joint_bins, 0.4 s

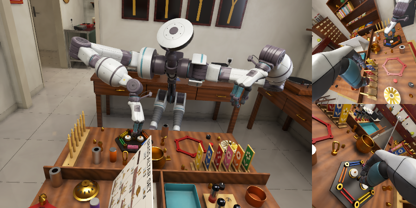R joints -30 132 60 130 61 -58 63, 640 -106 827, -2 -14 -99, 89 45 -8, 4, tips 23 44 154, 30 67 152, 6 71 152. L joints 131 81 -64 111 110 -82 -10, 617 399 1094, 0 0 -100, -71 70 0, 38, tips 21 -29 153, 30 -87 155, 5 -87 155. Torso joints 271. Base. Camera 1547 155 1475, -88 -15 -44, -21 97 8

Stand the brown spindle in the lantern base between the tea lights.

128 128 128 128 128 128 128 29 128 123 128 128 134 129 128 133 128 128 128 128 128 128 128 128 82 128 128 128 128 128 128 128 128 128 128 128 128 128
